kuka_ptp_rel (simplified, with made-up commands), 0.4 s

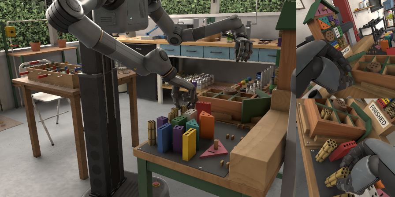R joints 10 78 -63 124 8 -28 57, 412 -212 83, 1 1 -100, 86 51 1, 23, tips 17 26 124, 25 65 125, 6 65 125, -13 40 66. L joints 18 33 0 89 93 -78 -44, 570 203 211, -7 -53 -85, -52 74 -42, 10, tips 17 -34 123, 25 -60 124, 6 -60 125, -14 -60 121. Torso joints 785. Base. Camera 702 -1224 441, -38 88 -29, 92 39 -3

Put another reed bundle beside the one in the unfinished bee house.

R: PTP_REL {A1 0.30, A2 0.91, A3 0.14, A4 1.01, A5 0.63, A6 -0.27, A7 0.04}
R: GRIP(7.3)
R: SET_thumb({thumb_x 0.3, thumb_y 3.9, thumb_z -0.5})
R: SET_middle({middle_x 0.0, middle_y -2.2, middle_z -0.3})
R: SET_ring({ring_x 0.0, ring_y 0.0, ring_z -3.7})
L: GRIP(9.5)
